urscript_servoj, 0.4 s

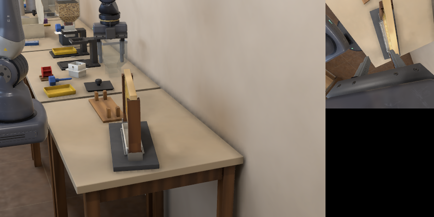R joints 23 11 90 0 79 77, 395 -145 323, 0 0 -100, 98 -18 0, 60. Torso joints 473. Base. Camera 34 -1810 777, 29 89 -35, 95 -31 -1
servoj([0.4081, 0.1955, 1.5715, -0.0022, 1.3746, 1.3456])
rq_move(116)
set_torso([0.473])
set_base([0.000, 0.000, 0.0000])

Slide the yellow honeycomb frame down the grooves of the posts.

halt
